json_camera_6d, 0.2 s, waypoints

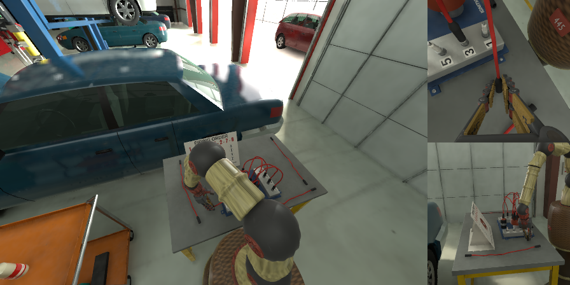R -17 423 945, 39 73 56, -12 64 -76, 17. Base. Camera 1006, 0 -70 -71
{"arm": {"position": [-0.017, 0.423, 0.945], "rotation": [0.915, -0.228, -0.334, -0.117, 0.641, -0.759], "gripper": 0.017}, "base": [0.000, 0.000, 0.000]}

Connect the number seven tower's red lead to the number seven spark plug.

{"arm": {"position": [-0.015, 0.407, 0.926], "rotation": [0.915, -0.227, -0.333, -0.116, 0.642, -0.758], "gripper": 0.000}, "base": [0.000, 0.001, 0.000]}
